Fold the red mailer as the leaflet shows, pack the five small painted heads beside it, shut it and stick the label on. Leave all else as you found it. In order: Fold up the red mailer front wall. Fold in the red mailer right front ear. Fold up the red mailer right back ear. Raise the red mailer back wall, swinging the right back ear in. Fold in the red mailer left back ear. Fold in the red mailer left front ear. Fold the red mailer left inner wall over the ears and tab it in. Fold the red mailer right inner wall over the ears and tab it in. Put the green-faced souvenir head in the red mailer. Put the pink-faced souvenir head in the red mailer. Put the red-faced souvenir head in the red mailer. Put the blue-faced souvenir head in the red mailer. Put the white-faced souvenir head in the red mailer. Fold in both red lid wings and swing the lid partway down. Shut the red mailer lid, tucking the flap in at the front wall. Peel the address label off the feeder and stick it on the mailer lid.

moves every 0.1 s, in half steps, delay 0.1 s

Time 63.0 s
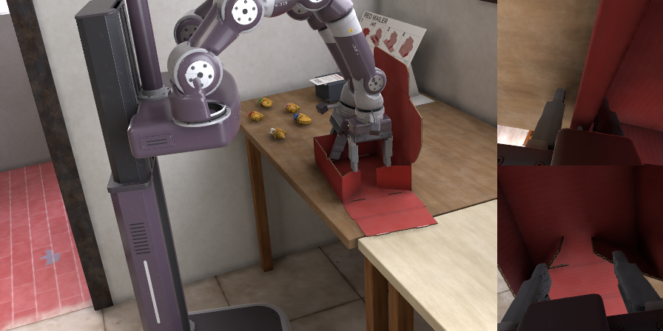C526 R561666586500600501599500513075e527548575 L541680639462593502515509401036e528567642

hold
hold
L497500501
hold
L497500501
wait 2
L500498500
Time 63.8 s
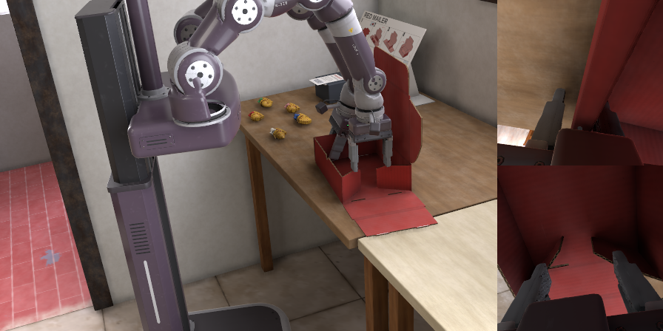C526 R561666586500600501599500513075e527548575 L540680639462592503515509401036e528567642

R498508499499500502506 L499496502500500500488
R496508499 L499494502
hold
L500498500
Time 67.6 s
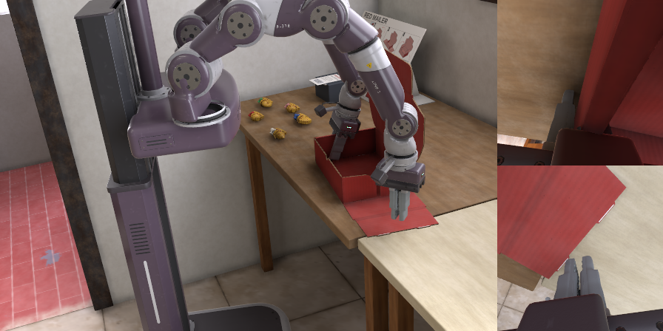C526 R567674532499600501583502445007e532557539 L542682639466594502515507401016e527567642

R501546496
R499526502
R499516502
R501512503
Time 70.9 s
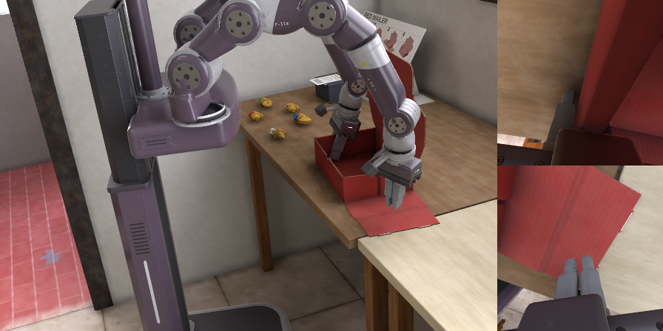C526 R566669544496598519569516429007e532555540 L542682639466594502515507401016e528568642

R498524510505526519500
R496524511507528516500
R491522512510528513500
R490520513513530510500
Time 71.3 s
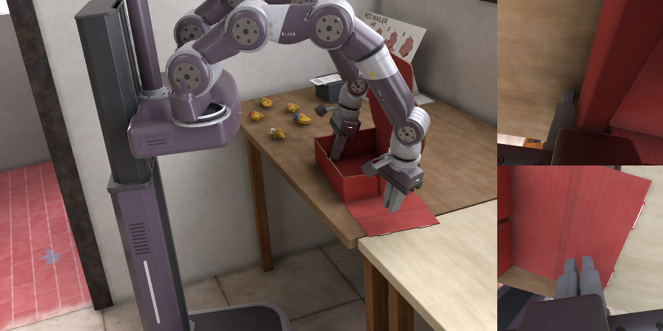C526 R565673546487596524553527420007e534562540 L542682639466594502515507401016e528567642

R492520514513532505500
R493520512511532504500
R492522514513530505500
R494522515512528503500
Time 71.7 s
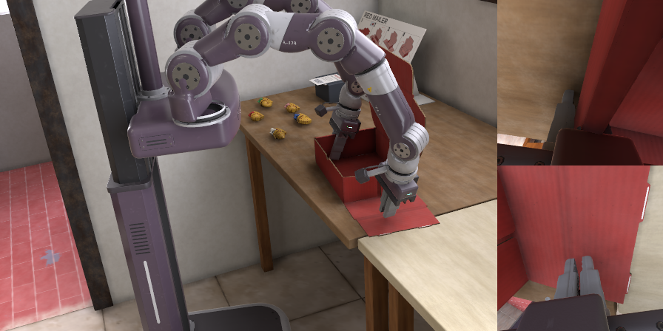C526 R563679549488592537528539412007e535567536 L542682639466594502515507401016e528568642

R497514507508518501500
hold
hold
R500496489491488494500
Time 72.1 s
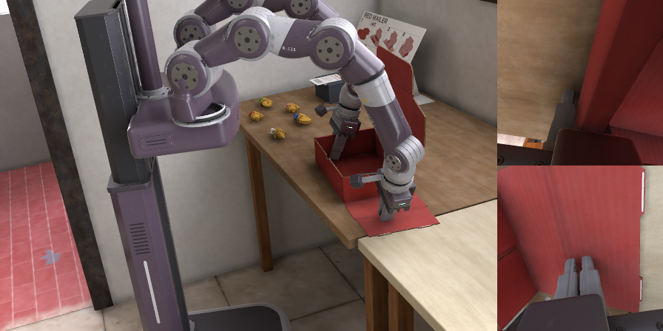C526 R563682551492589544515545412007e534570534 L542682639466594502515507401016e528568642

R503492475485474490500
R507488471482468486500
R507486471482468486500
R507486471482470486500
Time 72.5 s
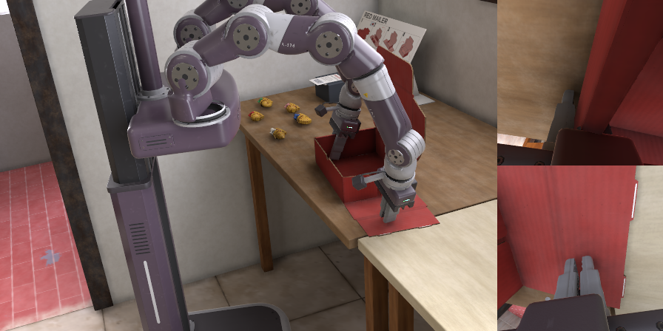C526 R564680547492593535532535412007e534567535 L542682639466594502515507401016e528568642

R508486469481470488500
R510488470483468489500
R513492468482468491500
R513496468482468491500
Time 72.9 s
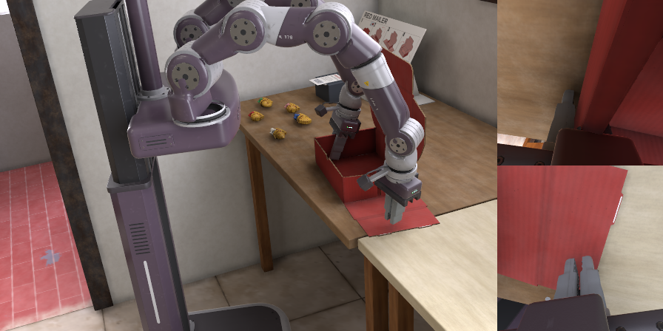C526 R566678540495598521555520419007e533562536 L542682639466594502515507401016e528568642

R513500468484470492500
R510502474487474495500
R508504480488480497500
R507504481490482498500
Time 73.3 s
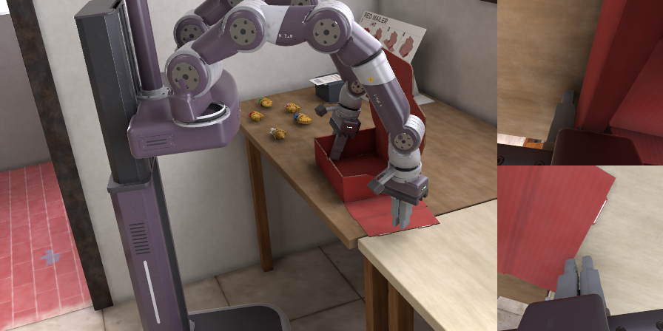C526 R568678533498600509573508432007e533562537 L542682639466594502515507401016e528568642

R507504483491482496500
R505516487493486497500
R503526493494490498500
R501528496
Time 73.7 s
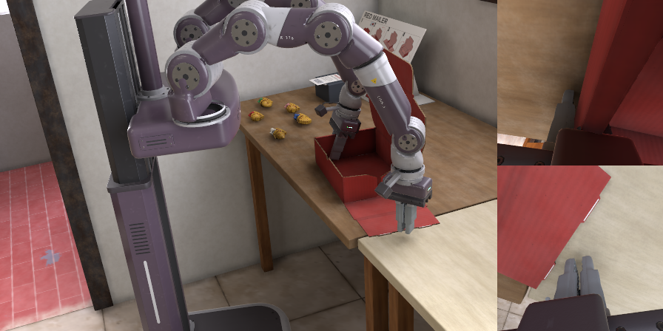C526 R570680529499600502581502441007e534564537 L542682639466594502515507401016e528568642

R500522500
R500510500
hold
hold
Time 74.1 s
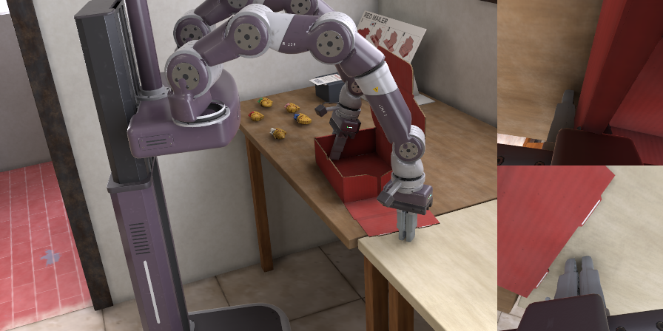C526 R570684529500600501582501443007e535568537 L542682639466594502515507401016e528568642

R499502504
R500500506
R497500512
R496502516
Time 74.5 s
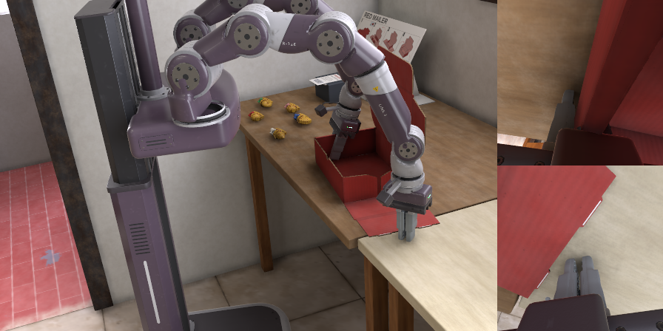C526 R570684529500600500582501443007e535568537 L542682639466594502515507401016e528568642

R497502514
R498502510
R498502510
R498502510
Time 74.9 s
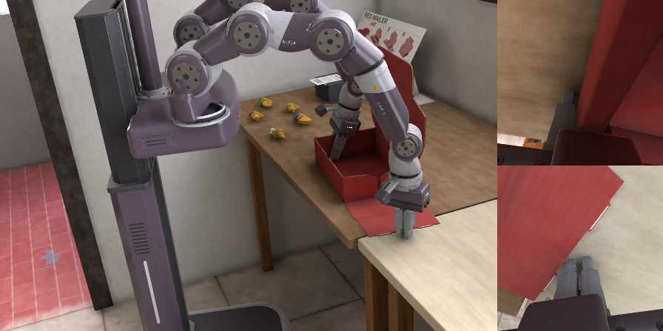C526 R570684531500600500582500443008e535567539 L542682639466594502515507401016e528568642

hold
R500502506
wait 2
R500500506
R500498506
R500494506
R499488508
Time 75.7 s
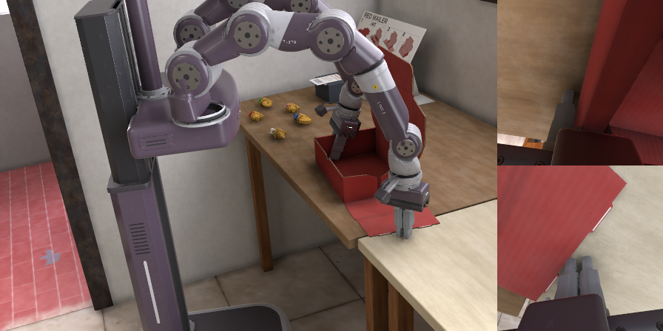C526 R570684532500600500582500443007e535567539 L542682639466594502515507401016e528568642

R498480510
R497474512
R499470514
R497468518
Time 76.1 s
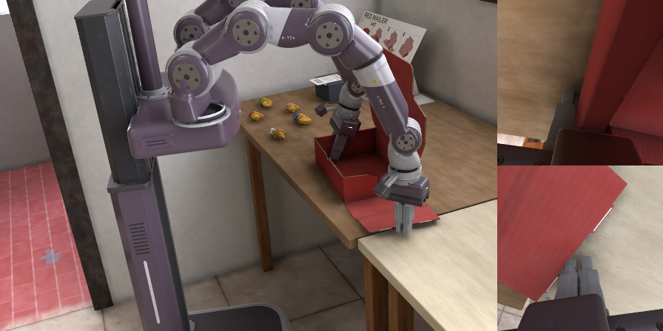C526 R570680532500600500582500443006e534563540 L542682639466594502515507401016e528568642

R495468524508506501500
R493472528514512503500
R492474531517516505500
R490478537521520506500
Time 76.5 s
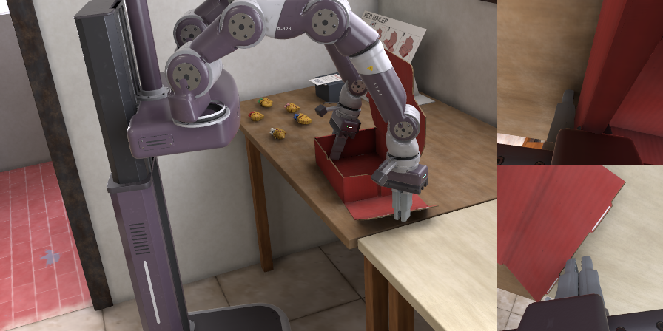C526 R569673535499600504580503440006e533557540 L542682639465594501516507401016e528568642

R489482543523520507500
R489490545520520510500
R491506533511522515500
R494520519505524521500
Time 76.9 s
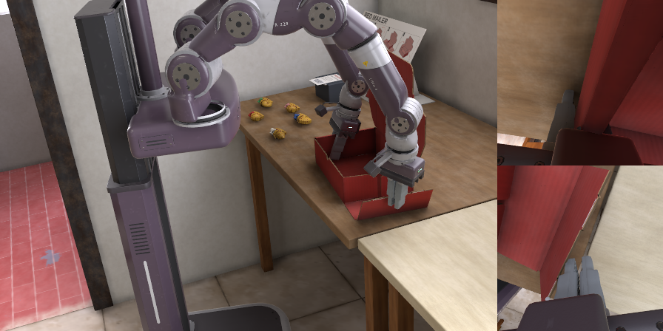C526 R567669543496598519570516430007e532555540 L542682639466594502516507401016e528568642

R495524513505526521500
R494522515508528518500
R492522514510530513500
R492524516512530507500
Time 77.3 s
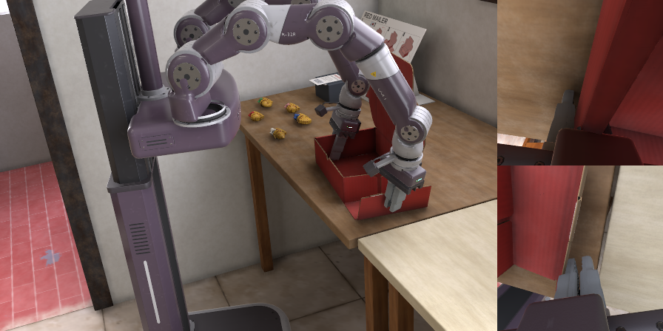C526 R566673546485596525551529419007e535562540 L542682639466594502516507401016e528568642

R488530519512530507500
R487538521512532509500
R486548525512532509500
R484554528510530508500
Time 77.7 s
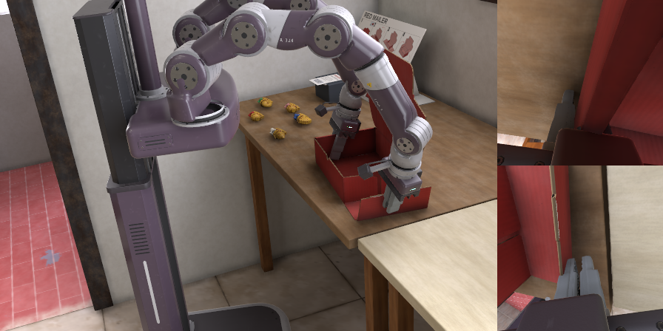C526 R565674547489592538530539413007e534565535 L542682639466594501515507401016e528568642

R504500501497494501500 L504502501500500500500
hold
hold
R495496502498500499500
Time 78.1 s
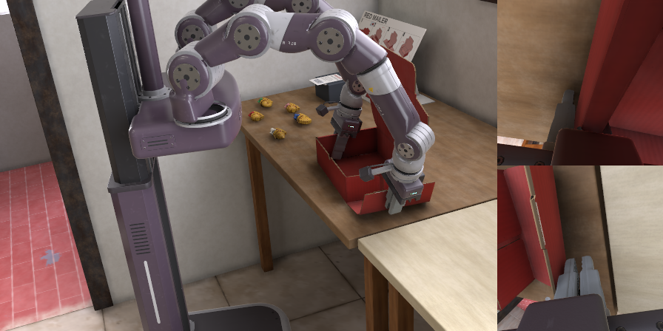C526 R566675548490591540527542413007e534565535 L543682640467594501516506401016e527567643

hold
R498502506502504501500
R494510519509510504500 L496504500
R493516523513512505500 L496506500
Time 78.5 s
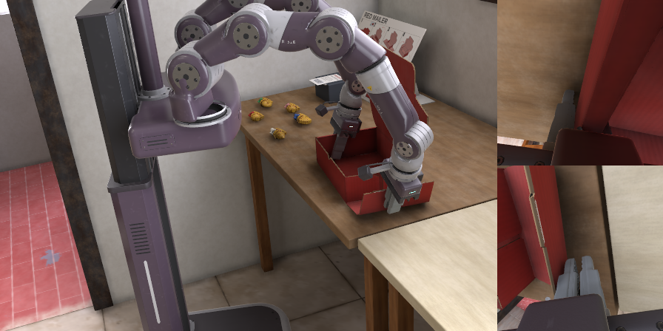C526 R566675548490591541526542413007e534565535 L543682640467594501516506401016e527567643

R493522517511514504500
R496522511507512503500 L496508500
R497512507
hold
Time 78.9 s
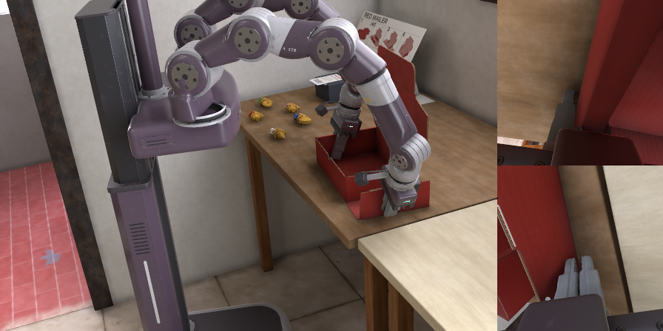C526 R565679551492587549516549414007e534570533 L543682640467594500516506401016e528567643

R496504505
hold
hold
hold
hold
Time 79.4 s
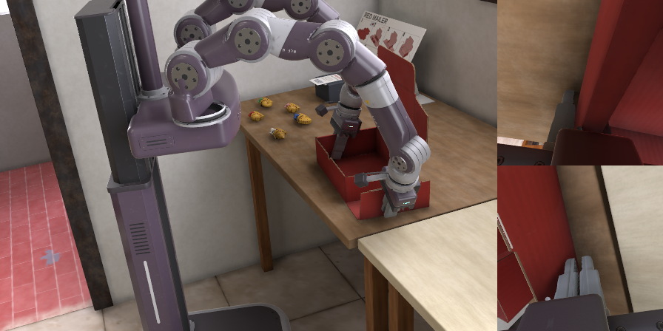C526 R565679551492587549515550415007e534571533 L543682640467595500516506401016e528567643

R493482512492500499500
R492462520486500499500
R491452529488498502500
R490452535496496505500
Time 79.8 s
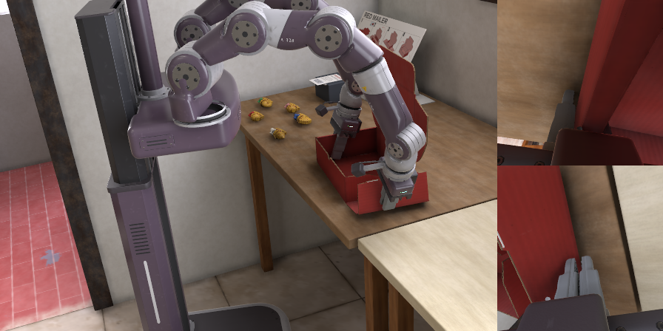C526 R564674554493590543515544411006e534565536 L543682640467595500516506401016e528567643

R490456541497496507500
R491460544494494510500
R492466548489494511500
R490470552487494510500
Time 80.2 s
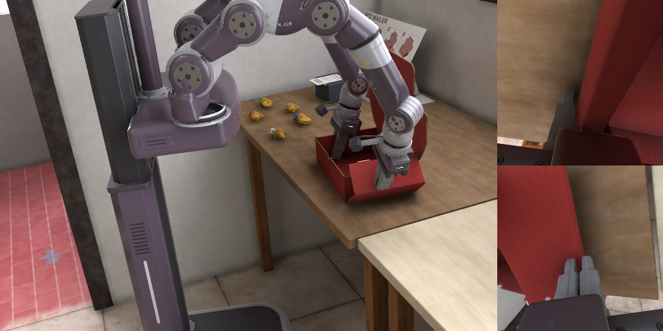C526 R562665562486591538516540410007e533555543 L543682640467594500516506401016e528567643

R486474551486494507500
R483476549484496509500
R476478549481496510500 L494508500
R473480545478496506500
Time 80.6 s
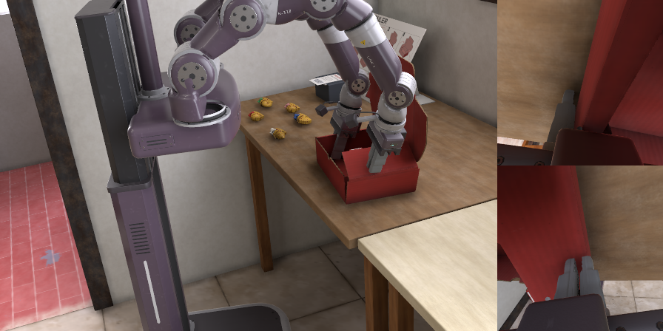C526 R559659573479594527516530406007e532549555 L543682640467595501516506401016e528567643

R474486544473498502500
R477492542470498499500
R483506538467498496500
R490518535468500494500
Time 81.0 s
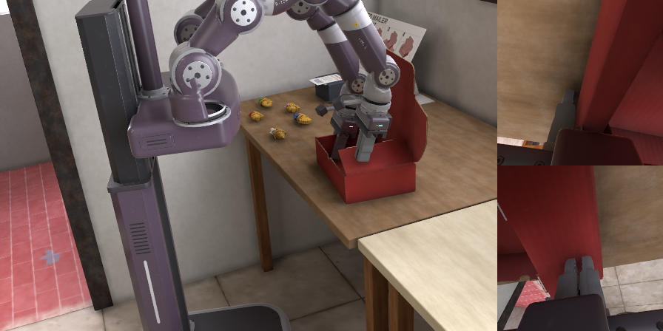C526 R554657582478597506518510402007e528544568 L543682640467595501516506401016e528567643

R495528528468500494500
R497530518472500495500
R498520510482500497500
hold
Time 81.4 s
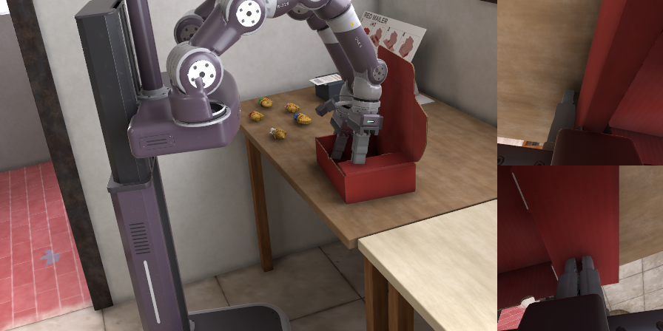C526 R553662587482597483517487402007e527549581 L543682640468595501516506401016e528567643

hold
hold
R501500486
R502498473500500500529
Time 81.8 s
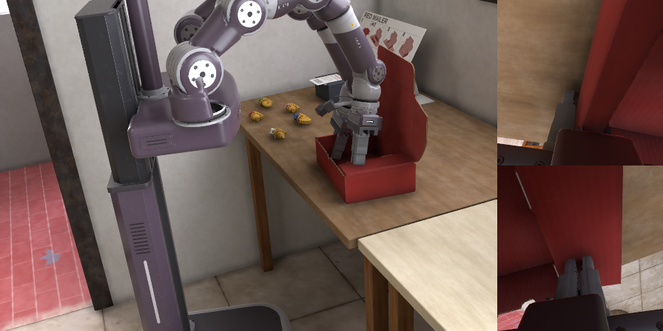C526 R553663587482597482517485403007e527550582 L543682640468595501516506401016e528567643

R502496468
R501496470500500500540
R501496470500500500540
R502498473502500501540
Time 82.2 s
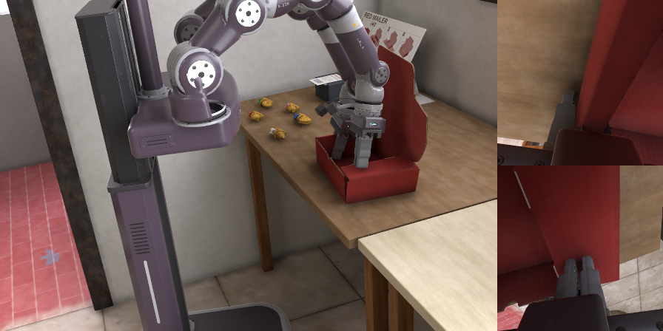C526 R554662581483597483517486403015e528549579 L543682640468595501516506401016e527567643

R500504483516500504540
R498512493528498505540
R498514499532500506537
R499510504530500505500
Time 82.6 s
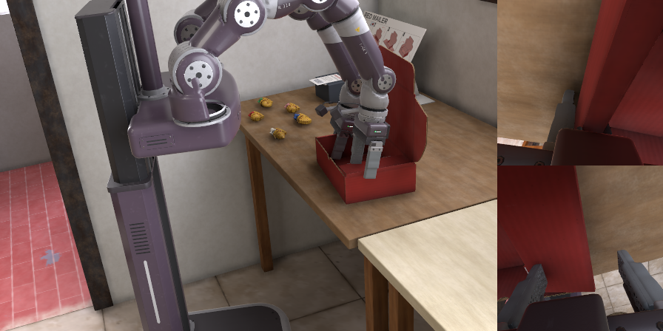C526 R554663578480598497518500402092e529548572 L543682640468595501516506401016e527567643

R498506510523500503500
R498504516513500501483
R496502520506500502500
R495504517501500503477
